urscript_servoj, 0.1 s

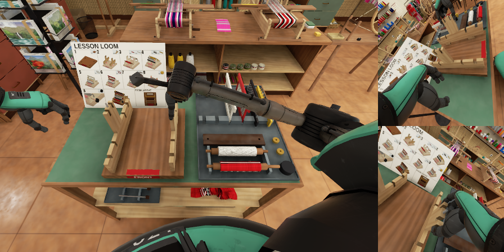R joints 43 39 -54 116 23 -90 79, 482 -114 1009, 4 14 -99, 94 -35 -1, 40, tips 14 9 125, 15 82 125, 6 45 62, -10 43 56, -22 42 51. L joints 50 43 -38 73 87 -79 -59, 543 256 1007, 0 0 -100, -32 95 0, 44, tips 15 -17 124, 24 -76 125, 6 -77 125, -10 -40 66, -21 -39 60. Torso joints 376. Base. Head -20 51. Camera 81 -27 1427, 58 -22 -79, -35 -94 1
servoj([0.7524, 0.6791, -0.9488, 2.0173, 0.3977, -1.5779, 1.3797]) # right
rq_move(149) # right
set_thumb([0.014, 0.009, 0.125]) # right
set_index([0.015, 0.082, 0.125]) # right
set_middle([0.006, 0.045, 0.062]) # right
set_ring([-0.010, 0.043, 0.056]) # right
set_little([-0.022, 0.042, 0.051]) # right
servoj([0.8671, 0.7583, -0.6634, 1.2695, 1.5260, -1.3792, -1.0278]) # left
rq_move(137) # left
set_thumb([0.015, -0.017, 0.124]) # left
set_index([0.024, -0.076, 0.125]) # left
set_middle([0.006, -0.077, 0.125]) # left
set_ring([-0.010, -0.040, 0.066]) # left
set_little([-0.021, -0.039, 0.060]) # left
set_torso([0.376])
set_base([0.000, 0.000, 0.0000])
set_head([-0.3542, 0.8857])

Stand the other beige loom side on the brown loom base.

servoj([0.7438, 0.6790, -0.9538, 2.0102, 0.3874, -1.5648, 1.3819]) # right
rq_move(189) # right
set_thumb([0.015, 0.025, 0.124]) # right
set_index([0.016, 0.067, 0.123]) # right
set_middle([0.006, 0.044, 0.063]) # right
set_ring([-0.011, 0.043, 0.055]) # right
set_little([-0.021, 0.041, 0.051]) # right
servoj([0.8665, 0.7589, -0.6632, 1.2706, 1.5262, -1.3790, -1.0275]) # left
rq_move(136) # left
set_base([0.000, 0.000, -0.0001])
set_head([-0.3529, 0.8851])
